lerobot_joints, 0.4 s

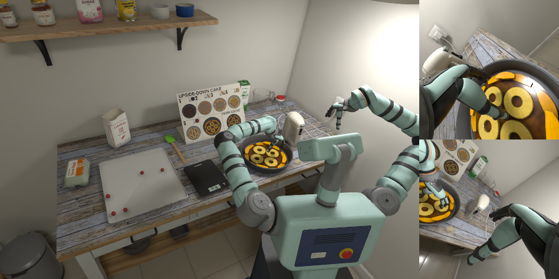R joints 137 81 -76 109 -118 113 -158, 471 -200 342, 0 0 -100, 100 0 0, 81, tips 13 -10 103, 18 89 104, 3 90 105. L joints 112 43 -88 82 129 -60 4, 573 -13 94, -3 7 -100, -35 93 8, 74, tips 13 3 105, 20 -84 106, 6 -85 106. Torso joints 166. Base. Camera -413 461 964, 78 -9 -62, -9 -100 4
{"right_j1.pos": 136.9, "right_j2.pos": 80.9, "right_j3.pos": -76.1, "right_j4.pos": 108.5, "right_j5.pos": -117.9, "right_j6.pos": 112.9, "right_j7.pos": -158.2, "right_grip.pos": 100, "right_thumb_x.pos": 12.6, "right_thumb_y.pos": -10.4, "right_thumb_z.pos": 103.3, "right_index_x.pos": 17.8, "right_index_y.pos": 89.0, "right_index_z.pos": 104.3, "right_middle_x.pos": 3.4, "right_middle_y.pos": 89.6, "right_middle_z.pos": 105.3, "left_j1.pos": 112.0, "left_j2.pos": 43.4, "left_j3.pos": -87.5, "left_j4.pos": 81.8, "left_j5.pos": 128.5, "left_j6.pos": -60.0, "left_j7.pos": 4.2, "left_grip.pos": 92, "left_thumb_x.pos": 12.5, "left_thumb_y.pos": 2.7, "left_thumb_z.pos": 104.6, "left_index_x.pos": 19.9, "left_index_y.pos": -83.6, "left_index_z.pos": 105.5, "left_middle_x.pos": 5.6, "left_middle_y.pos": -84.6, "left_middle_z.pos": 105.6, "t1.pos": 166.4, "forward.pos": 0.0, "left.pos": 0.0, "turn_left.pos": 0.0}

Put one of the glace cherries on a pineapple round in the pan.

{"right_j1.pos": 136.9, "right_j2.pos": 80.9, "right_j3.pos": -76.1, "right_j4.pos": 108.5, "right_j5.pos": -117.9, "right_j6.pos": 112.9, "right_j7.pos": -158.2, "right_grip.pos": 100, "right_thumb_x.pos": 12.6, "right_thumb_y.pos": -10.3, "right_thumb_z.pos": 103.3, "right_index_x.pos": 17.8, "right_index_y.pos": 89.0, "right_index_z.pos": 104.3, "right_middle_x.pos": 3.4, "right_middle_y.pos": 89.6, "right_middle_z.pos": 105.3, "left_j1.pos": 110.7, "left_j2.pos": 49.0, "left_j3.pos": -86.9, "left_j4.pos": 75.0, "left_j5.pos": 136.1, "left_j6.pos": -68.5, "left_j7.pos": -3.6, "left_grip.pos": 48, "left_thumb_x.pos": 12.6, "left_thumb_y.pos": -18.0, "left_thumb_z.pos": 104.7, "left_index_x.pos": 20.0, "left_index_y.pos": -66.2, "left_index_z.pos": 105.7, "left_middle_x.pos": 5.6, "left_middle_y.pos": -65.7, "left_middle_z.pos": 105.5, "t1.pos": 166.3, "forward.pos": 0.0, "left.pos": 0.0, "turn_left.pos": 0.0}
